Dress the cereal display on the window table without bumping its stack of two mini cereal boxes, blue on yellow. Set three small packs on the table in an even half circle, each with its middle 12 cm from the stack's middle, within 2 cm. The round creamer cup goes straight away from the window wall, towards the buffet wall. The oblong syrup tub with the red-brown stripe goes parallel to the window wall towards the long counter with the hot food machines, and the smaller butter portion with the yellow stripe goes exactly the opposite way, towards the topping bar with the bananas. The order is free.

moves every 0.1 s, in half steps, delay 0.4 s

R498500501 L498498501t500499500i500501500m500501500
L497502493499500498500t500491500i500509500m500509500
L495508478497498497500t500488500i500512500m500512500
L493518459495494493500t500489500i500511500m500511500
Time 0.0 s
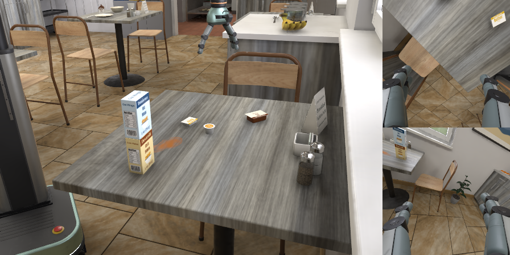C526 R296587436578534447460462417126t500425646i512574647m488574647e209534526 L523577581500600500409500458126t500575645i512426647m488426647e446500590

L493530438492492491500t500491500i500511500m500511500
L487536425488490488500t500493500i500511500m500511500
R497498499 L481542417485488485500t500494500i500511500m500511500
L474542415484486483500t500494500i500511500m500511500
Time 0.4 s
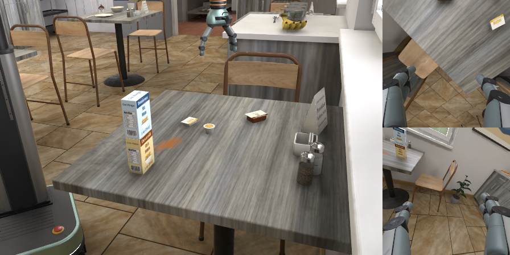C526 R296587436578534447460462417126t500425646i512574647m488574647e209534526 L522579576502600498410501456110t500564646i512437647m488437647e445500591

L467544414481486482500t500494500i500510500m500510500
L460542419480486480500t500493500i500504500m500504500
L451542423480484480500t500492500i500504500m500504500
L440540428480484480500i500500499m500500499
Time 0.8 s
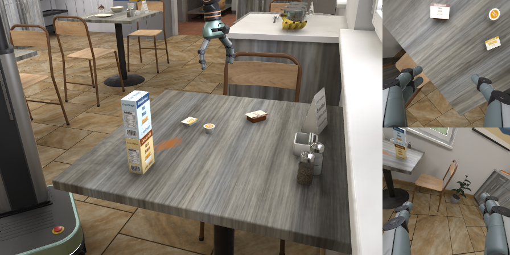C526 R296587436578534447460462417126t500425646i512574647m488574647e209534526 L519589558513599489415506448090t500556646i512450647m488450647e443502594

L434536433481486482500t500497500i500506500m500506500
L429536437480486485500i500502500m500502500
L432538440483488486500t500497499i500501500m500501500
L442540447485490487500t500496500i500503500m500503500
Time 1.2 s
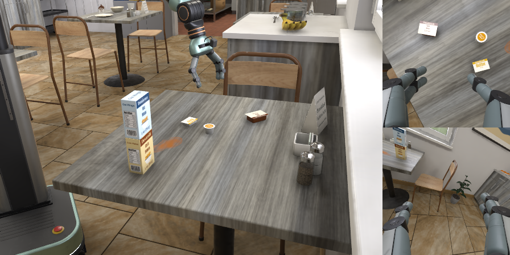C526 R296587436578534447460462417126t500425646i512574647m488574647e209534526 L510598541530593479423510438076t500548646i512455647m488455647e440505599

L457536456489492490500t500488499i500509499m500509499
L474532470495494493500t500498500i500501500m500501500
L490526482t500501500i500497500m500497500
L497518493499500498500t500505500
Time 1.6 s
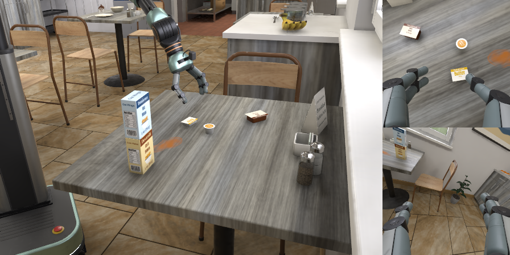C526 R296587436578534447460462417126t500425646i512574647m488574647e209534526 L495608527543585470430510429069t500544646i512459647m488459647e432518602

L499506498
hold
hold
hold
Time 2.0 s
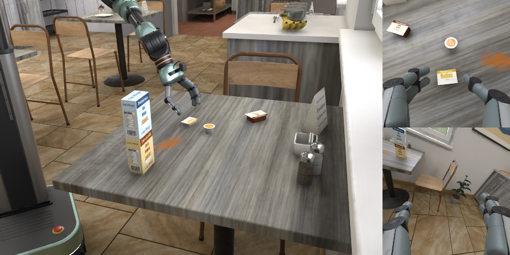C526 R296587436578534447460462417126t500425646i512574647m488574647e209534526 L493613523545584470432511428067t500543646i512459646m488459646e425528599

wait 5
L499496503
hold
hold
L498500501
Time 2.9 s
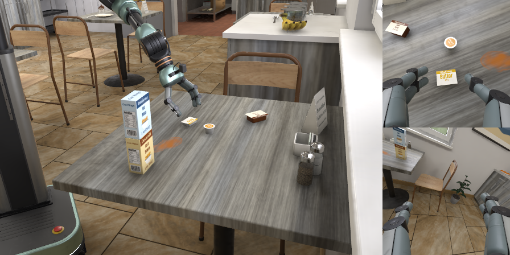C526 R296587436578534447460462417126t500425646i512574647m488574647e209534526 L493613523545584470432511428069t500544645i512458646m488458646e425528598

L502506499
L505514498
L507524497
L507532497
L503532497
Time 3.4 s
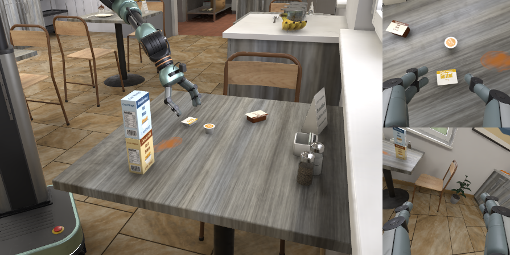C526 R296587436578534447460462417126t500425646i512574647m488574647e209534526 L493613523545584470432511428069t500544645i512458646m488458646e425529598

L499526498
L500518500
L498512501
hold
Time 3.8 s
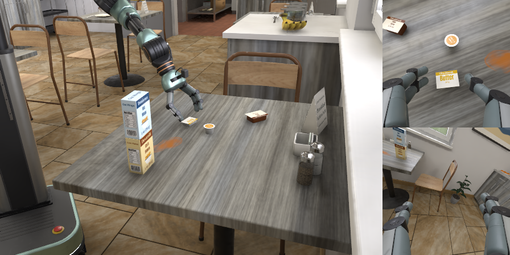C526 R296587436578534447460462417126t500425646i512574647m488574647e209534526 L495620522545584470432511428069t500544645i512458646m488458646e422534593

L498500501
hold
L498498501498500501500
hold
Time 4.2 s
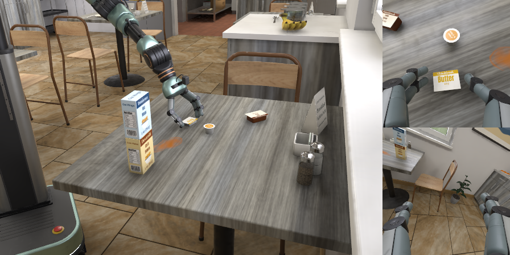C526 R296587436578534447460462417126t500425646i512574647m488574647e209534526 L495623522545584470432511428069t500544645i512458646m488458646e421536591

hold
L501500502t500496500i500504500m500504500
Lt500488500i500512500m500512500
Lt500488500i500512500m500512500
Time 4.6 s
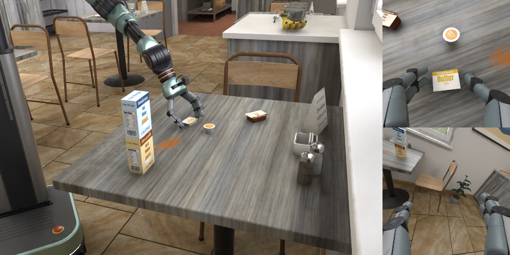C526 R296587436578534447460462417126t500425646i512574647m488574647e209534526 L495623522545584469432510428069t500544645i512458646m488458646e421536591

Lt500488500i500512500m500512500
Lt500498500i500501500m500501500
Lt500495499i500504499m500504499
Lt500499500i500501500m500501500
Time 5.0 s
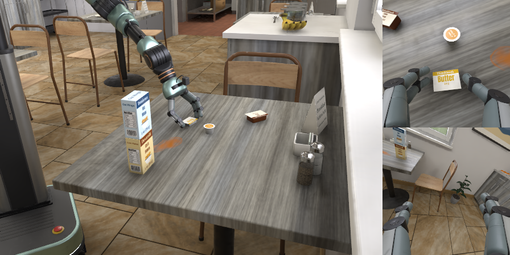C526 R296587436578534447460462417126t500425646i512574647m488574647e209534526 L495623522545584469432510428052t500535646i512466647m488466647e421536591

Lt500495499i500504499m500504499
Lt500493498i500505499m500506499
Lt500490498i500507499m500508499
hold
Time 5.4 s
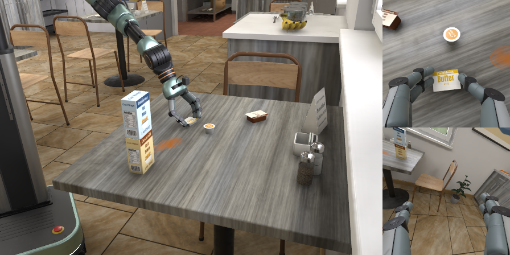C526 R296587436578534447460462417126t500425646i512574647m488574647e209534526 L495623522545584469432510428043t500530645i512471646m488470646e421536591

Lm500510498
Li500503500m500512498
Lt500492498m500513497
L498496501
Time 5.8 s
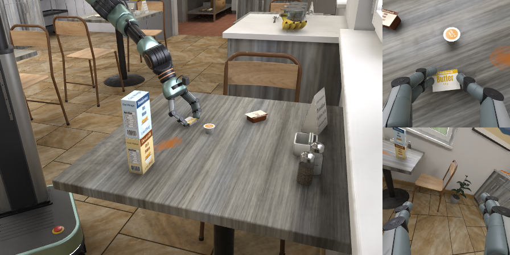C526 R296587436578534447460462417126t500425646i512574647m488574647e209534526 L495623522545584469432510428037t500527645i512477645m488469647e421536591

L497482497
L493468490
L482460469500508500500
L468458442500516500500
L456472425500520500500
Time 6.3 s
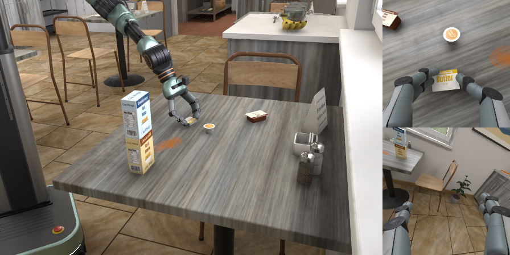C526 R296587436578534447460462417126t500425646i512574647m488574647e209534526 L495622522545584469432510428035t500527645i512480645m488470647e421536592

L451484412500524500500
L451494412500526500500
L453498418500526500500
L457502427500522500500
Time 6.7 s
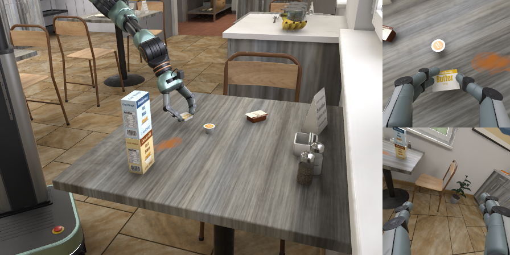C526 R296587436578534447460462417126t500425646i512574647m488574647e209534526 L489615511542584465425510435035t500527645i512480645m488470647e421536591

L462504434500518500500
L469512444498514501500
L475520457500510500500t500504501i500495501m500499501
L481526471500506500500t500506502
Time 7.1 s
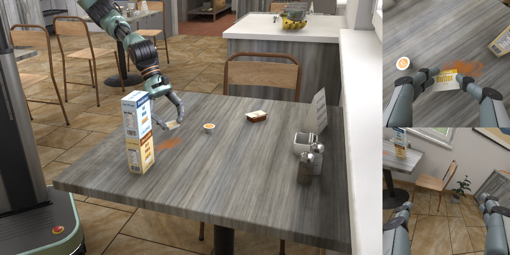C526 R296587436578534447460462417126t500425646i512574647m488574647e209534526 L479615492535584458414510450035t500527645i512480645m488470647e416544581

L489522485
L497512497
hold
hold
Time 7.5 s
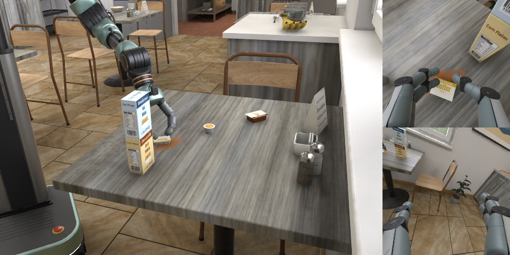C526 R296587436578534447460462417126t500425646i512574647m488574647e209534526 L473619482531584455410510457030t500524644i512477646m488477646e411548571

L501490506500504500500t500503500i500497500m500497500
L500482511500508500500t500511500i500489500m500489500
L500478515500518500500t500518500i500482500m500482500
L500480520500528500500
